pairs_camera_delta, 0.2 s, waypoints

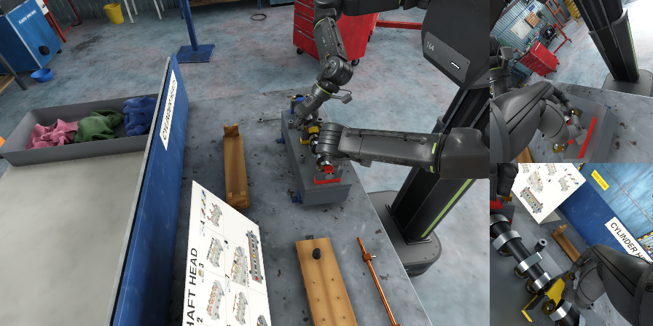R 200 -113 893, 9 68 73, -94 30 -15, 5, tips 14 27 90, 15 50 92, 6 37 53, -8 34 48, -18 34 43. L 266 9 770, 9 68 73, -45 68 -58, 4, tips 15 -27 90, 15 -50 92, 6 -37 53, -8 -33 48, -18 -34 43. Base. Camera 773, -9 -68 -73

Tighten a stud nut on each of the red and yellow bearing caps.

R: position x=-1 y=+0 z=+0 rotation rx=-2.4 ry=-16.5 rz=-17.3 grip=+2 thumb thumb_x=+0 thumb_y=-1 thumb_z=-1 index index_x=+0 index_y=+2 index_z=+0 middle middle_x=+0 middle_y=-1 middle_z=+0 ring ring_x=+0 ring_y=-1 ring_z=+0 little little_x=+0 little_y=+0 little_z=+0 | L: rotation rx=-2.1 ry=-16.2 rz=-17.6 grip=+3 thumb thumb_x=+0 thumb_y=+2 thumb_z=+0 index index_x=+0 index_y=-3 index_z=+0 middle middle_x=+0 middle_y=+0 middle_z=+0 ring ring_x=+0 ring_y=+0 ring_z=+1 little little_x=+0 little_y=+0 little_z=+0 | base forward=+0 left=+0 turn_left=+0.0
